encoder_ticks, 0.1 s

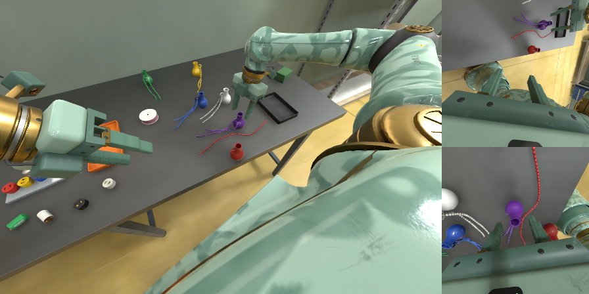R joints 99 79 -95 111 125 -92 -35, 437 -367 83, -1 22 -98, -100 -5 -1, 54. L joints 103 33 -74 125 -102 83 42, 370 -7 237, -5 -54 -84, -46 -73 50, 54. Torso joints 250. Camera 159 -45 471, 43 -35 -83, -63 -78 0
3178,2944,966,3311,3475,1003,1647,54,3223,2421,1202,3472,885,2987,2522,54,250

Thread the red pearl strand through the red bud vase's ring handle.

3188,2946,973,3316,3489,985,1663,54,3216,2383,1218,3445,891,2987,2637,54,250
